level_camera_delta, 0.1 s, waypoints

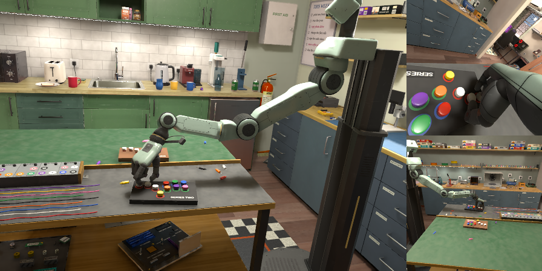R -183 591 1132, -2 100 -2, -57 -3 -82, 17, tips 22 30 129, 23 81 130, 8 52 89, -13 48 79. Base. Camera 630, 2 31 95, 100 -7 0

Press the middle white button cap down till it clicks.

R490497483497500502501t500500500i500500500m500500501r500500500 B500500501
